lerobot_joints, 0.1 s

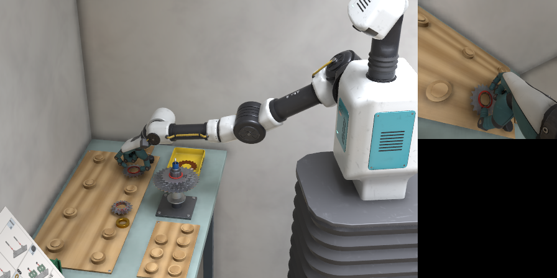R joints 45 21 35 11 -44 8, 613 -487 14, 0 0 -100, 92 -39 0, 30, tips 16 16 107, 16 78 108, 6 44 69, -10 40 62, -22 40 55. Torso joints 366. Base. Camera 495 1291 1208, -6 -85 -52, -100 7 0
{"j1.pos": 44.8, "j2.pos": 21.3, "j3.pos": 34.6, "j4.pos": 10.9, "j5.pos": -43.6, "j6.pos": 7.5, "grip.pos": 31, "thumb_x.pos": 16.0, "thumb_y.pos": 16.1, "thumb_z.pos": 106.9, "index_x.pos": 15.9, "index_y.pos": 77.8, "index_z.pos": 107.9, "middle_x.pos": 6.2, "middle_y.pos": 43.6, "middle_z.pos": 68.9, "ring_x.pos": -10.2, "ring_y.pos": 40.4, "ring_z.pos": 61.7, "little_x.pos": -21.5, "little_y.pos": 39.9, "little_z.pos": 55.4, "t1.pos": 366.0, "forward.pos": 0.0, "left.pos": 0.0, "turn_left.pos": 0.0}

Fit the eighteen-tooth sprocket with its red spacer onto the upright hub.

{"j1.pos": 42.5, "j2.pos": 22.1, "j3.pos": 42.0, "j4.pos": 11.2, "j5.pos": -48.8, "j6.pos": 8.8, "grip.pos": 31, "thumb_x.pos": 16.2, "thumb_y.pos": 15.4, "thumb_z.pos": 106.8, "index_x.pos": 15.6, "index_y.pos": 77.9, "index_z.pos": 107.9, "middle_x.pos": 6.2, "middle_y.pos": 43.6, "middle_z.pos": 71.9, "ring_x.pos": -10.2, "ring_y.pos": 40.4, "ring_z.pos": 63.7, "little_x.pos": -21.5, "little_y.pos": 38.9, "little_z.pos": 57.4, "t1.pos": 366.0, "forward.pos": 0.0, "left.pos": 0.1, "turn_left.pos": 0.0}
